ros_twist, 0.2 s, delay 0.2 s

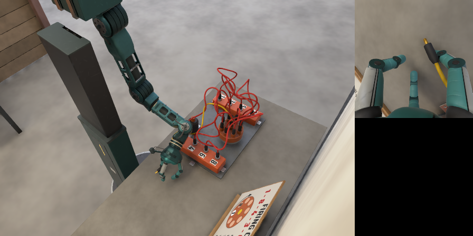R -58 -337 36, -48 -8 -87, 86 14 -49, 55, tips 0 -29 153, 42 24 155, -25 14 152. Base. Camera -409 -846 1180, 43 48 -77, 67 -73 -8

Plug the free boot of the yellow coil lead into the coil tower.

twist: {linear: {x: 0.000, y: 0.000, z: 0.000}, angular: {x: 0.00, y: 0.00, z: 0.00}}
gripper: {position: 0.068}
thumb: {thumb_x: 0.000, thumb_y: 0.000, thumb_z: 0.000}
index: {index_x: 0.000, index_y: 0.000, index_z: 0.000}
middle: {middle_x: 0.000, middle_y: 0.000, middle_z: 0.000}
cmd_vel: {linear: {x: 0.000, y: 0.000}, angular: {z: 0.00}}
